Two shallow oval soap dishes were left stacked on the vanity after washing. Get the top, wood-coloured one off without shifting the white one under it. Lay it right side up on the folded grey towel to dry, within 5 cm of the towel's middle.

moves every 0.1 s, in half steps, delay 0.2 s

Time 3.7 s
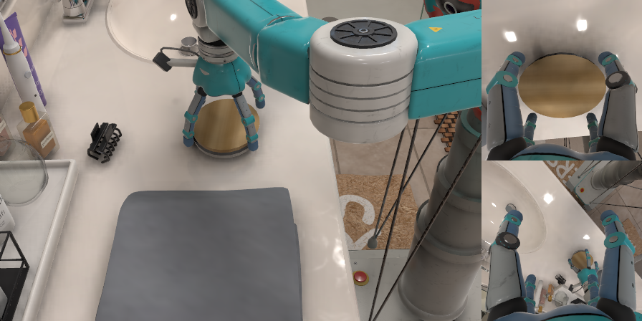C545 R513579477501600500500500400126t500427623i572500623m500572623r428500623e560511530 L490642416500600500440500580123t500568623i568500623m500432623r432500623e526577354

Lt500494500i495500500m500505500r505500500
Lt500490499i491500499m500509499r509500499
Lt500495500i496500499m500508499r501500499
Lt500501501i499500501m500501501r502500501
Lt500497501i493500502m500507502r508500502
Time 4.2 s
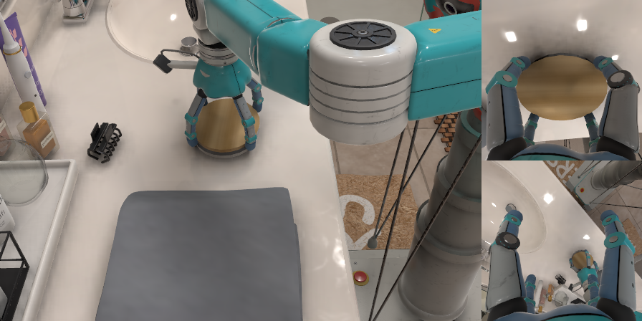C545 R513579477501600500500500400126t500427623i572500623m500572623r428500623e560511530 L490642416500600500440500580110t500562623i561500623m500439623r438500623e526577354

Lt500492502i487500503m500512503r514500503
hold
L500490500r512500502
L501480498
L505462496
L505448492
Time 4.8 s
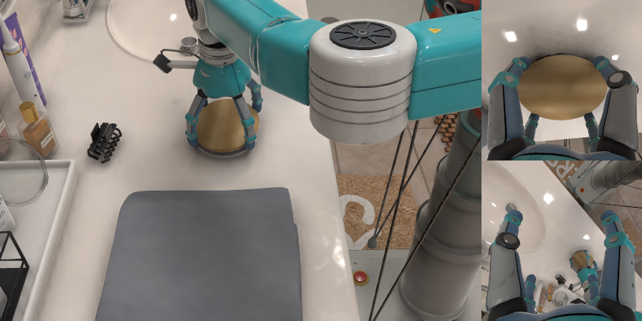C545 R513579477501600500500500400126t500427623i572500623m500572623r428500623e560511530 L490642416500600501440500580109t500562624i561500625m500440625r439500625e526577354

L506442487
L505448484
L503466488
hold
hold
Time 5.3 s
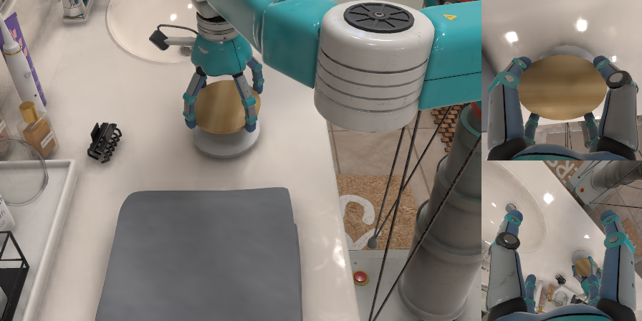C545 R513579477501600500500500400126t500427623i572500623m500572623r428500623e560511530 L491630414500600501440499580109t500562624i561500625m500440625r439500625e528571351

hold
hold
L499486476
L497474448
L495470424
L494472407
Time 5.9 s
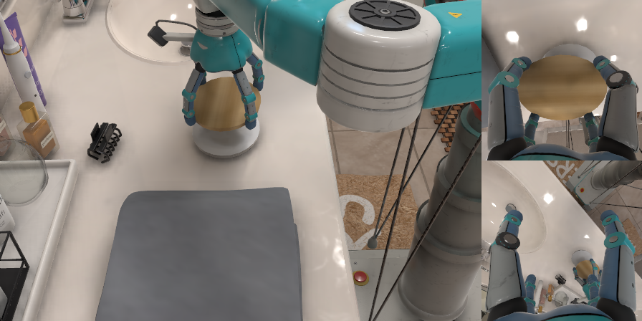C545 R513579477501600500500500400126t500427623i572500623m500572623r428500623e560511530 L491628411500600500439500580109t500562624i561500625m500440625r439500625e528569349

L492474399
L492480396
L492486396e538490446
L492490396e541488450
L492496396
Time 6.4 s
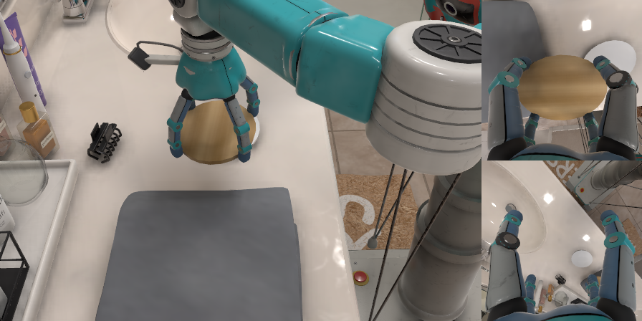C545 R513579477501600500500500400126t500427623i572500623m500572623r428500623e560511530 L488621386500600501440499580109t500562624i561500625m500440625r439500625e537566333

L491500398i488501501r512501501
L491506405i488501501r512501501
L491512416i488501501r512501501
L493516436i488501501r512501501
L494520456497500501500i488501502r512501502
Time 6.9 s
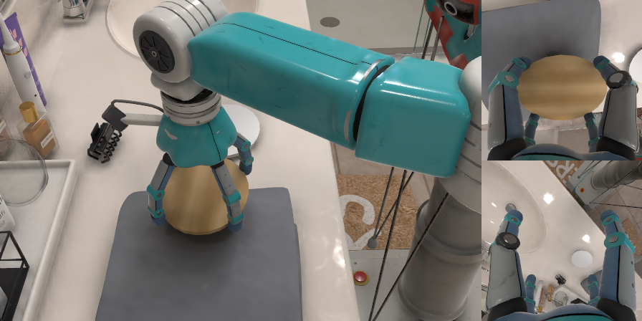C545 R513579477501600500500500400126t500427623i572500623m500572623r428500623e560510530 L486621358500600501439500580109t500562624i561500625m500440625r439500624e548566321

L498520477i488502502r512502502
L501518494i488502502r512502502
L502510501i488502501r512502501
L502504501i488502501r512502501
L502500501i488502501r512502501
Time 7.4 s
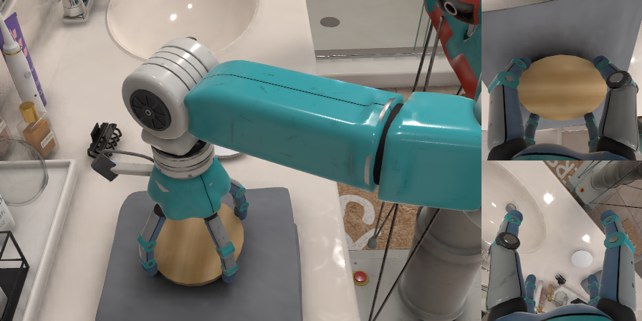C545 R513579477501600500500500400126t500427623i572500623m500572623r428500623e560510530 L484627348500600500440500580109t500562624i561500625m500440625r439500625e550568318

Li489502502r512502502
Li488502502r512502502
Li488502502r512502502
Lt500495501i491501501m500509501r509501501
Lt500498500i497500500m500503500r503500500
L500500500500500500500t500501500i501500500m500499500r499500500
Lt500502500i502500500m500498500r498500500
Lt500503500i503500501m500497501r497500501
